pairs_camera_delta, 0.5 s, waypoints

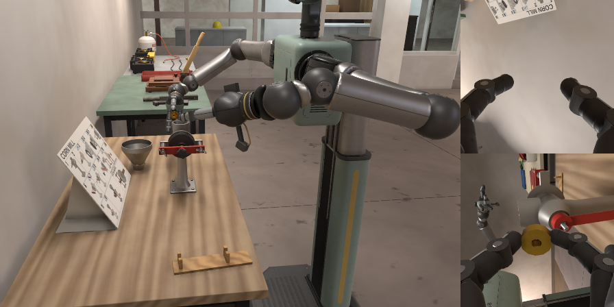R -233 -162 1651, 6 51 -86, -5 86 51, 25, tips 0 -24 144, 23 79 145, 0 19 146, -23 78 145. L -82 -89 945, -80 8 60, -58 17 -80, 46, tips 0 32 145, 23 -103 129, 0 -31 146, -23 -103 129. Base. Camera 696, 1 -93 -36

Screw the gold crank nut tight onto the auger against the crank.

R: position x=+21 y=+42 z=+30 rotation rx=-12.2 ry=-15.1 rz=+21.0 grip=-15 thumb thumb_x=+0 thumb_y=+13 thumb_z=-5 index index_x=+0 index_y=+0 index_z=+0 middle middle_x=+0 middle_y=-21 middle_z=-8 ring ring_x=+0 ring_y=+0 ring_z=+0 | L: position x=+0 y=+0 z=+0 rotation rx=+0.1 ry=+0.0 rz=+0.0 grip=+1 thumb thumb_x=+0 thumb_y=+0 thumb_z=+0 index index_x=+0 index_y=+0 index_z=+0 middle middle_x=+0 middle_y=+0 middle_z=+0 ring ring_x=+0 ring_y=+0 ring_z=+0 | base forward=+0 left=+0 turn_left=+0.0
